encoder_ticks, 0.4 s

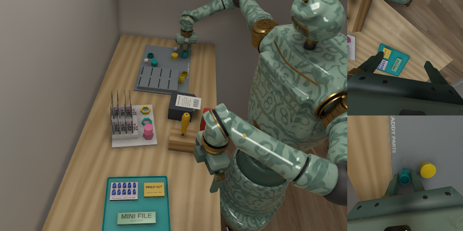R joints 81 105 -103 90 -103 71 -121, 251 -649 40, -2 1 -100, 99 -11 -2, 32. L joints 116 45 -94 94 142 -119 89, 521 245 278, 0 0 -100, 0 100 0, 110. Torso joints 285. Base. Camera 788 604 955, -26 -63 -73, -95 30 8
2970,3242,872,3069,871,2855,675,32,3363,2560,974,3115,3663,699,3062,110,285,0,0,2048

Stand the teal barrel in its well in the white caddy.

2966,3253,895,3083,859,2878,672,0,3363,2561,974,3116,3663,699,3062,110,285,0,0,2048
